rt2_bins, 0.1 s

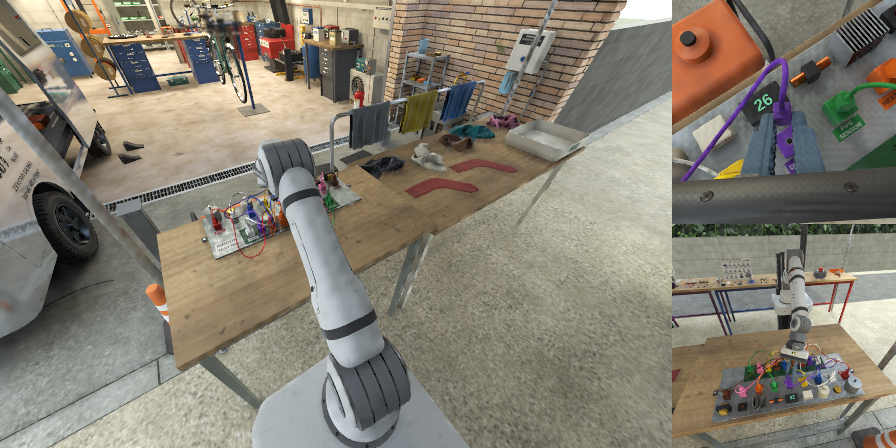R 841 -151 99, 53 -30 -79, -50 -87 0, 13. Base. Camera -7 106 708, 60 -39 -70, -54 -84 0

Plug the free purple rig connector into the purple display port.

0 127 128 124 128 128 128 254 128 128 128
